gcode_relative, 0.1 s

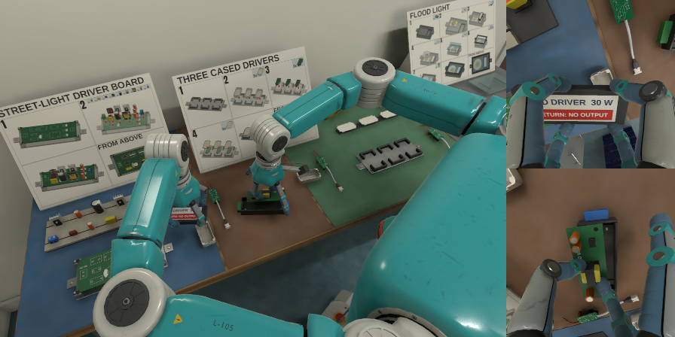R 462 36 58, 8 0 -100, 14 99 1, 20, tips 0 -16 124, 83 0 118, 0 17 124, -83 0 118. L 538 232 93, 1 0 -100, -2 -100 0, 62, tips 0 37 122, 38 0 123, 0 -38 123, -39 0 123. Base. Camera 96 412 713, 51 -46 -73, -71 -70 -5

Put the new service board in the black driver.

T1 G91 G1 X0.1 Y2.2 Z-1.9 A0.0 B0.0 C-0.5 S5.1
T2 G91 G1 X0.0 Y0.0 Z0.0 A0.0 B0.0 C0.0 S47.2
